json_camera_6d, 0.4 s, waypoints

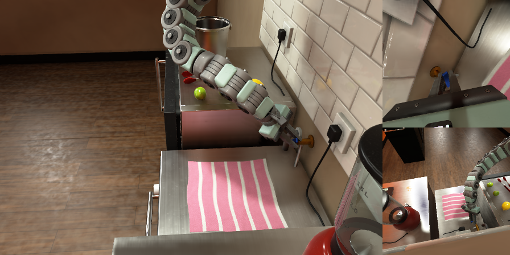R 353 47 992, 69 53 49, -53 83 -15, 17. Base. Camera 1517, -1 -79 -61
{"arm": {"position": [0.353, 0.047, 0.992], "rotation": [0.488, 0.162, -0.858, -0.534, 0.833, -0.147], "gripper": 0.017}, "base": [0.000, 0.000, 0.000]}

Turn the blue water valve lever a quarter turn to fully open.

{"arm": {"position": [0.354, 0.035, 0.996], "rotation": [0.483, -0.104, -0.869, -0.521, 0.764, -0.381], "gripper": 0.000}, "base": [0.000, 0.000, 0.000]}
